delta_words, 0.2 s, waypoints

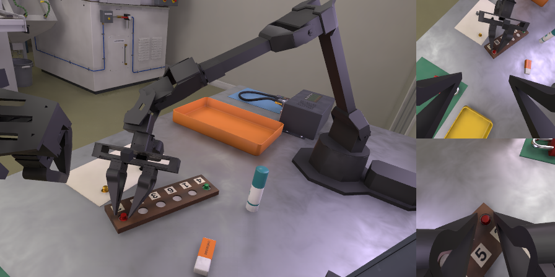R -96 345 364, -8 78 -62, -99 -1 12, 22. L -159 190 234, 14 85 50, 99 -12 -7, 66. Camera 369, 6 46 89, 99 -14 0

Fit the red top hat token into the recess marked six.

R down 1 tipaway 0 close 15 L right 0 tipaway 0
